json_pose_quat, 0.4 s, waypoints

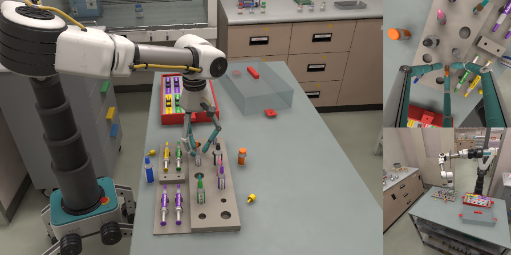R 397 -479 39, 0 0 -100, -92 38 0, 24, tips 0 -19 200, 16 9 199, -16 9 200. Base. Camera 151 -1183 629, 26 78 -57, 94 -34 -4
{"arm": {"position": [0.397, -0.479, 0.039], "rotation": [0.003, -0.556, 0.831, 0.000], "gripper": 0.024, "thumb": [0.000, -0.019, 0.200], "index": [0.016, 0.009, 0.199], "middle": [-0.016, 0.009, 0.200]}, "base": [0.000, 0.000, 0.000]}

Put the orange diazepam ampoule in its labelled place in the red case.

{"arm": {"position": [0.397, -0.479, 0.040], "gripper": 0.009, "thumb": [0.000, -0.010, 0.200], "index": [0.010, 0.006, 0.199], "middle": [-0.007, 0.004, 0.200]}}
